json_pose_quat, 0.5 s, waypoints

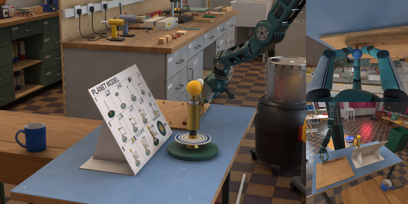R 523 -330 52, 62 -16 -77, 58 75 32, 25, tips 0 -20 152, 18 10 153, -19 11 152. Base. Camera 174 1817 647, 24 -93 -27, -97 -25 0
{"arm": {"position": [0.523, -0.330, 0.052], "rotation": [0.339, 0.349, 0.872, 0.046], "gripper": 0.025, "thumb": [0.000, -0.020, 0.152], "index": [0.018, 0.010, 0.153], "middle": [-0.019, 0.011, 0.152]}, "base": [0.000, 0.000, 0.000]}

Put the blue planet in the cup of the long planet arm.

{"arm": {"position": [0.523, -0.329, 0.080], "gripper": 0.010, "thumb": [0.000, -0.011, 0.148], "index": [0.006, 0.003, 0.147], "middle": [-0.009, 0.005, 0.147]}}
